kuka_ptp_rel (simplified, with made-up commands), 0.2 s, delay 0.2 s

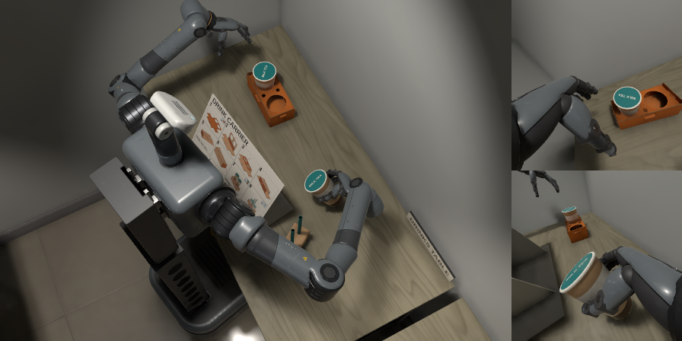R joints 27 83 -44 108 131 -52 -15, 442 -227 102, -50 49 -71, 78 62 -12, 70, tips 16 3 124, 28 90 125, 6 89 124, -16 87 121. L joints 5 52 13 118 65 -82 18, 531 363 231, -3 -26 -96, -99 11 0, 96, tips 17 13 122, 29 -106 123, 6 -107 124, -18 -107 121. Torso joints 699. Base. Camera -148 -685 1792, 24 35 -90, 77 -64 -4

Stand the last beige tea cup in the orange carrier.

R: PTP_REL {A1 -1.24, A2 -2.24, A3 1.28, A4 -2.93, A5 3.41, A6 -0.91, A7 -1.44}
R: GRIP(55.0)
